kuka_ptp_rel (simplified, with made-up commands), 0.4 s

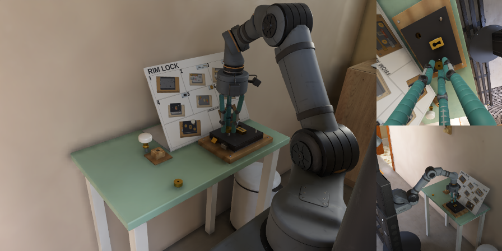R joints 65 -47 32 86 -20 73 -149, 509 -274 79, 0 0 -100, -94 -34 0, 25. Torso joints 631. Base. Camera -94 402 558, 68 -56 -47, -63 -78 1

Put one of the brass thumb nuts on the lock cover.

PTP_REL {A1 0.29, A2 -0.06, A3 0.37, A4 0.37, A5 0.31, A6 -0.90, A7 0.08}
GRIP(14.4)
